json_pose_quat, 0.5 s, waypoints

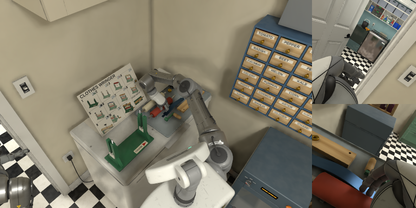R 680 -395 39, 17 -17 -97, -96 -24 -12, 52, tips 13 17 134, 26 84 135, 7 85 135, -11 43 71. L 605 422 376, 62 -65 -44, -69 -72 7, 104, tips 9 10 133, 25 -112 135, 6 -113 135, -11 -113 131. Base. Camera -96 234 1124, 55 -41 -73, -59 -81 1
{"right": {"position": [0.680, -0.395, 0.039], "rotation": [0.017, 0.779, -0.615, 0.119], "gripper": 0.052, "thumb": [0.013, 0.017, 0.134], "index": [0.026, 0.084, 0.135], "middle": [0.007, 0.085, 0.135], "ring": [-0.011, 0.043, 0.071]}, "left": {"position": [0.605, 0.422, 0.376], "rotation": [0.226, 0.793, -0.301, 0.479], "gripper": 0.104, "thumb": [0.009, 0.010, 0.133], "index": [0.025, -0.112, 0.135], "middle": [0.006, -0.113, 0.135], "ring": [-0.011, -0.113, 0.131]}, "base": [0.000, 0.000, 0.000]}

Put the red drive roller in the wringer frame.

{"right": {"position": [0.680, -0.395, 0.033], "rotation": [0.019, 0.781, -0.614, 0.117], "thumb": [0.013, 0.018, 0.134], "index": [0.026, 0.083, 0.135]}, "left": {"position": [0.605, 0.422, 0.375], "rotation": [0.226, 0.793, -0.302, 0.478]}, "base": [0.000, -0.001, 0.001]}
